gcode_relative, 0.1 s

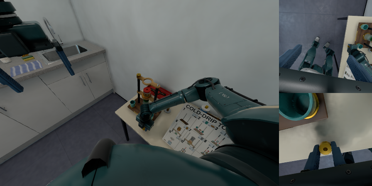R 370 -147 34, 0 1 -100, -85 -52 0, 27. L 389 152 514, 0 0 -100, 33 -94 0, 110. Base. Head -18 45. Camera 107 -26 667, 67 -22 -71, -32 -95 0

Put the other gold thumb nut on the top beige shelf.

T1 G91 G1 X1.1 Y-2.1 Z16.0 A0.1 B-0.1 C1.0 S0.0
